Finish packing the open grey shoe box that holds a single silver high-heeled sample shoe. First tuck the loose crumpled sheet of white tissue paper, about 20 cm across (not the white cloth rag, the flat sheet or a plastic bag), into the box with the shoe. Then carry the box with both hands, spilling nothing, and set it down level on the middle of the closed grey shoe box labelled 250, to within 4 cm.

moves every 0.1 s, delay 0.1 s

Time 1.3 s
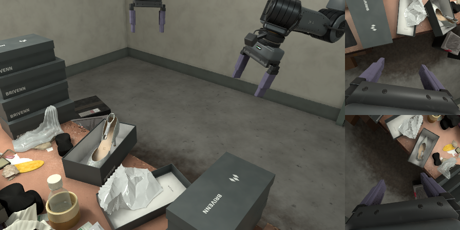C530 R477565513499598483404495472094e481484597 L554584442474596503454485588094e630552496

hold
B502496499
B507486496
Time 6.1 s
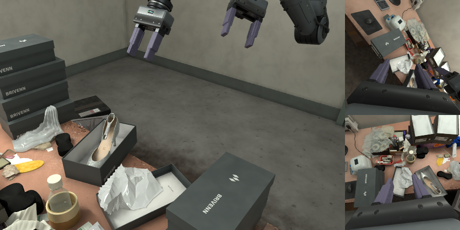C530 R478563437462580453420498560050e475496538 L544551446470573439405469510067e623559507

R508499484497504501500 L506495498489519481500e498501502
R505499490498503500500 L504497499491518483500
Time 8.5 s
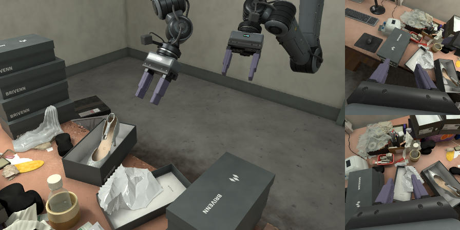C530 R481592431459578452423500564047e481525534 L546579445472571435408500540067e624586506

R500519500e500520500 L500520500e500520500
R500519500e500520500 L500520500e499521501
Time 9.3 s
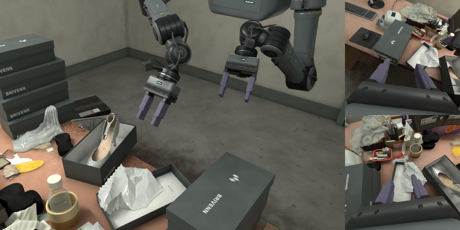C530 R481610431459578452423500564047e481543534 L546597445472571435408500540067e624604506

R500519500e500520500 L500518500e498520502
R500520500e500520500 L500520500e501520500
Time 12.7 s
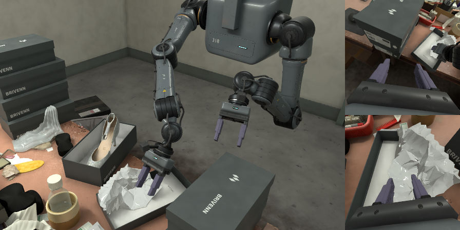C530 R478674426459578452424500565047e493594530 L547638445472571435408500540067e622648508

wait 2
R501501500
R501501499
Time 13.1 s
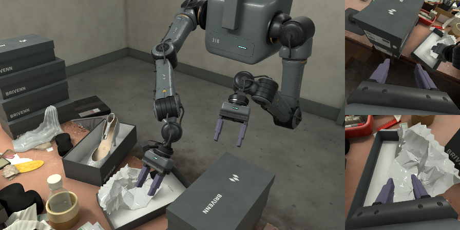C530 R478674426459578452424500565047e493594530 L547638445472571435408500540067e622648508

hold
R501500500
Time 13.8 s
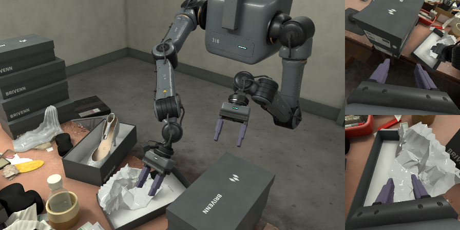C530 R478675426459578452424500565047e493594530 L546638445472571435408500540067e622648508

R500504500
R500504500
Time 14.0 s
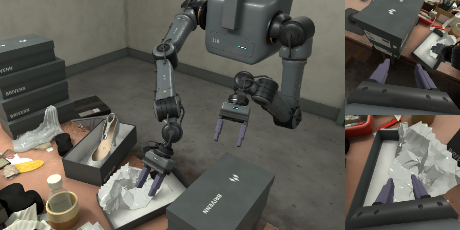C530 R478675426459578452424500565047e494594530 L546638445472571435408500540067e622648508

R500505501
R500505501500500500493
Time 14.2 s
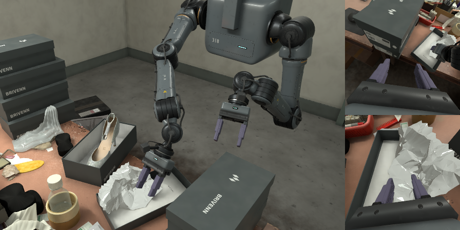C530 R478675426459578452424500565047e494594530 L546638445471571435408500540067e622648508

R500504501
hold
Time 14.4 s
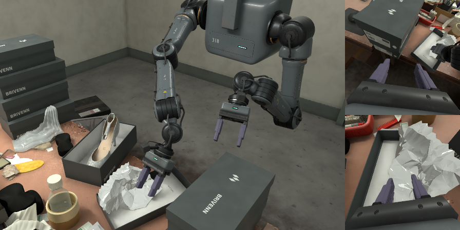C530 R478675426459577452424500565047e494595530 L546638445471571435408500540067e622648508

R500504501500500499490
R500503501
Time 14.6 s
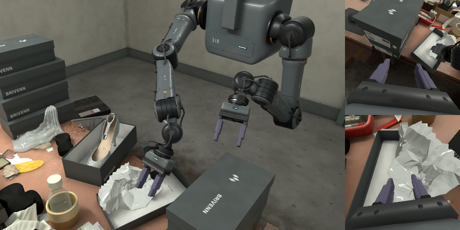C530 R478675426459577452424500565047e494595530 L546638445472571435408500540067e622648508

R501503502501500500503
R501504501501500500496
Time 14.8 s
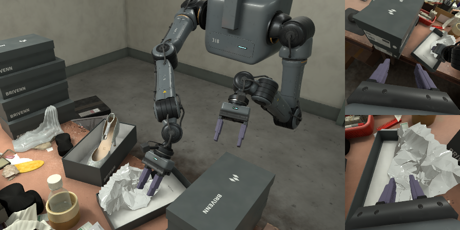C530 R478675426459577452424500565037e494595530 L546638445472571435408500540067e622648508

hold
R500504502500499499495
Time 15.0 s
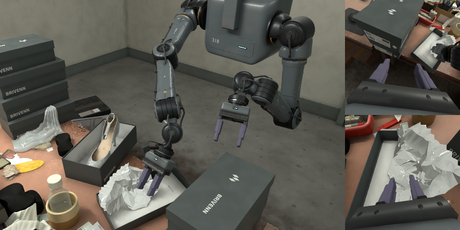C530 R478675425459577452424500565037e494595530 L546638445472571435408500540067e622648508

hold
R500503502501500500500
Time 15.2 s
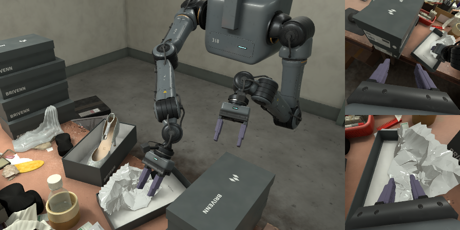C530 R478675426459577452424500565033e493595531 L546638445471571435408500540067e622648508

hold
R501504501500500500495
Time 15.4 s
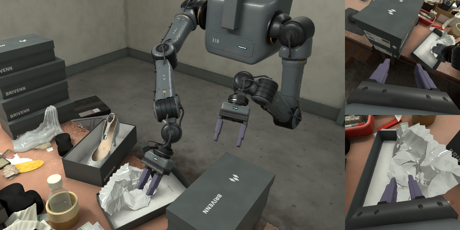C530 R478675426459577452424500565032e493594530 L546638445471571435408500540067e622648508

hold
R500504502501500499497
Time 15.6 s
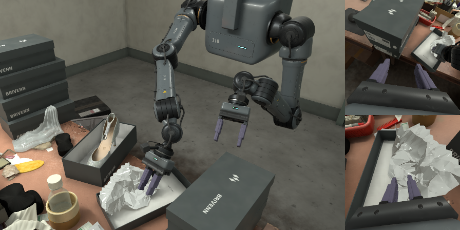C530 R478675425459577452424500565028e493595530 L546638445472571435408500540067e622648508

R501504502501500499490
R501504502500500500495
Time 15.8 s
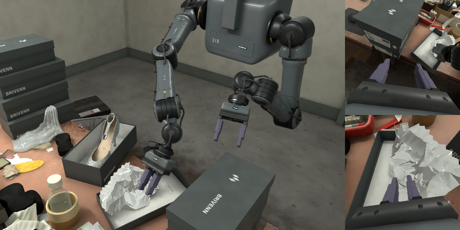C530 R478675425459577452424500565025e493594530 L546638445471571435408500540067e622648508

hold
R501504502501500500496
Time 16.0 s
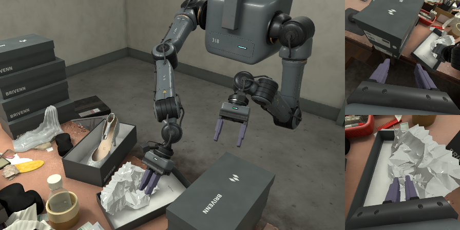C530 R478675425459577452424500565018e493595530 L546638445471571435408500540067e622648508

hold
R501504502501500499494
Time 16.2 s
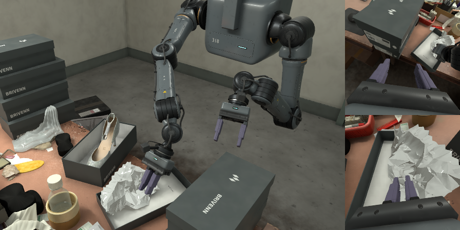C530 R478675425459577452424500565018e493595530 L546638445471571435408500540067e622648508

hold
R500504502
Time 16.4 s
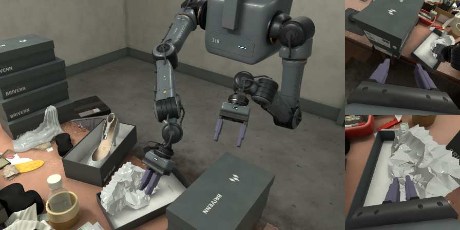C530 R478675425459577452424500565012e494595530 L546638445472571435408500540067e622648508

hold
R500504502500500500496
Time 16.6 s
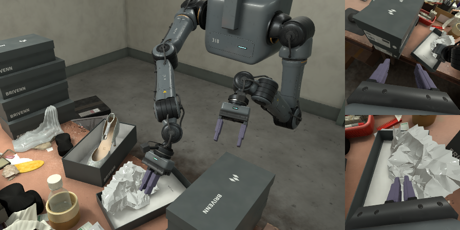C530 R478675425459577452424500565012e494595530 L546638445471571435408500540067e622648508

hold
R500504502501500500494
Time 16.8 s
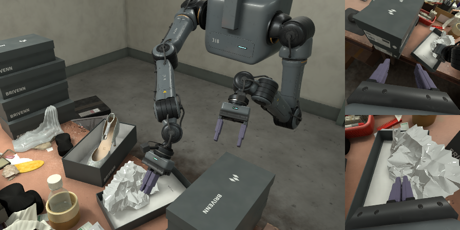C530 R478675425459577451424500565007e493595530 L546638445472571435408500540067e622648508

hold
hold
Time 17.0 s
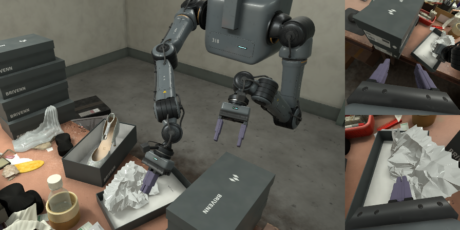C530 R478675425459577452424500565002e494595530 L546638445471571435408500540067e622648508

hold
hold
R501492501
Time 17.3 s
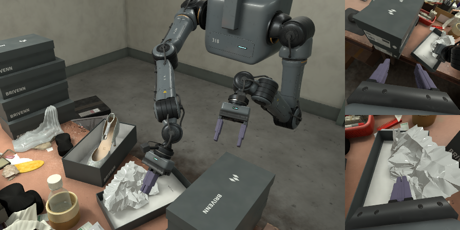C530 R478675425459577452424500565002e494595530 L546638445472571435408500540067e622648508

R502481501
R501469500
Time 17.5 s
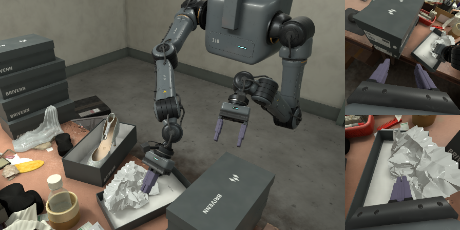C530 R478674426459578452424500565002e493594530 L547638445472571435408500540067e622648508

R500462499
R500458499
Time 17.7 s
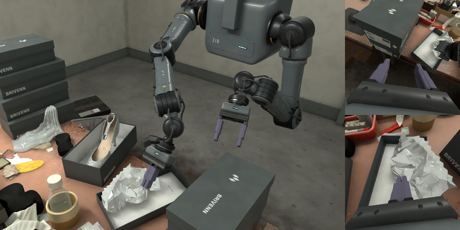C530 R479667426459578452424500565002e490591531 L547638445472571435408500540067e622648508

R501457499
R502457499
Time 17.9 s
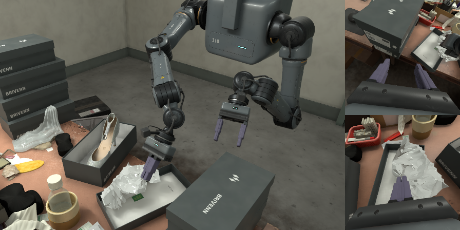C530 R479658426459578452424500565002e487587531 L546638445471571435408500540067e622648508

R501457499
R501458499
